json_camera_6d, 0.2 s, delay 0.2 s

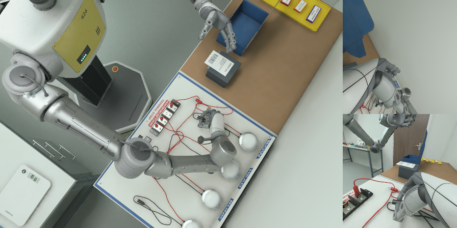R 136 12 1072, -44 -12 89, 43 -90 9, 3, tips 17 32 122, 20 54 123, 7 49 68, -11 47 60. L 160 -252 835, -13 95 -29, -92 -23 -32, 104, tips 9 10 133, 25 -112 135, 6 -113 135, -11 -113 131. Base. Camera 1093, 2 -20 -98
{"right": {"position": [0.136, 0.012, 1.072], "rotation": [-0.790, -0.420, -0.448, 0.429, -0.899, 0.087], "gripper": 0.003, "thumb": [0.017, 0.032, 0.122], "index": [0.020, 0.054, 0.123], "middle": [0.007, 0.049, 0.068], "ring": [-0.011, 0.047, 0.060]}, "left": {"position": [0.160, -0.252, 0.835], "rotation": [0.372, -0.226, -0.900, -0.919, -0.227, -0.323], "gripper": 0.104, "thumb": [0.009, 0.010, 0.133], "index": [0.025, -0.112, 0.135], "middle": [0.006, -0.113, 0.135], "ring": [-0.011, -0.113, 0.131]}, "base": [0.000, 0.000, 0.000]}

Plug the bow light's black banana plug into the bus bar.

{"right": {"position": [0.134, 0.012, 1.068], "rotation": [-0.807, -0.398, -0.435, 0.410, -0.909, 0.071], "gripper": 0.000, "thumb": [0.018, 0.047, 0.117], "index": [0.023, 0.040, 0.115], "middle": [0.007, 0.049, 0.068], "ring": [-0.011, 0.046, 0.060]}, "left": {"position": [0.160, -0.252, 0.835], "rotation": [0.372, -0.225, -0.901, -0.919, -0.227, -0.322], "gripper": 0.104, "thumb": [0.009, 0.010, 0.133], "index": [0.025, -0.112, 0.135], "middle": [0.006, -0.113, 0.135], "ring": [-0.011, -0.113, 0.131]}, "base": [0.000, 0.000, 0.000]}
